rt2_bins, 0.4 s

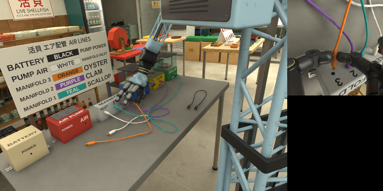R 590 268 44, -22 48 -85, -50 69 52, 5, tips 0 -16 157, 30 95 177, 0 12 159, -30 95 176. Base. Camera -368 440 517, 89 -22 -41, -28 -96 -8

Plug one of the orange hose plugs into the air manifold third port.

0 129 128 127 128 128 128 255 128 128 128 128 128 128 128 128 128 128 128 128 128 128 128
